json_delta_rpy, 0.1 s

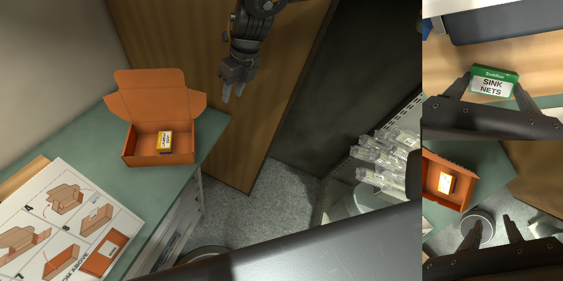R 543 -183 1028, 7 10 -99, 43 -90 -6, 43. L 316 551 806, 0 -1 -100, 43 -90 1, 85. Base. Camera 123 -17 1389, 59 -14 -80, -23 -97 0

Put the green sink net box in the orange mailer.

{"left": {"position": {"x": 0.0, "y": 0.0, "z": 12.5}, "grip": 0.68}}
